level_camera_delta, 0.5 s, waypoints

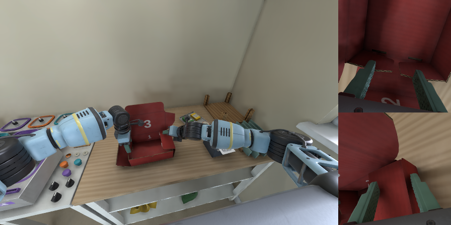R -3 505 452, -54 66 53, 83 52 19, 49. L -216 512 376, -1 100 1, 21 1 -98, 59. Base. Camera 1450, 0 61 79, 100 0 0

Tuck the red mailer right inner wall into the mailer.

R490525499509500458489 L500513497499500500502 B500500500
